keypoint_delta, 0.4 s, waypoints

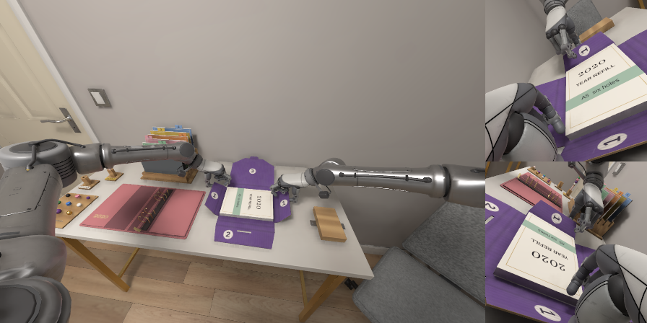R 165 521 466, -15 99 6, -91 -16 39, 26, tips 15 21 123, 17 80 124, 7 47 81, -11 43 72. L -106 522 540, 16 99 2, -98 16 -11, 25, tips 15 -22 123, 17 -79 123, 6 -47 80, -11 -44 72. Base. Camera 555, 0 58 81, 100 0 0

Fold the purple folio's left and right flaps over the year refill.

R487488502496499502504501499t501502499i500500500m500500499r500500500 L511487499504499500495501499t500499499i499500500m500500499r500500500 B500500500
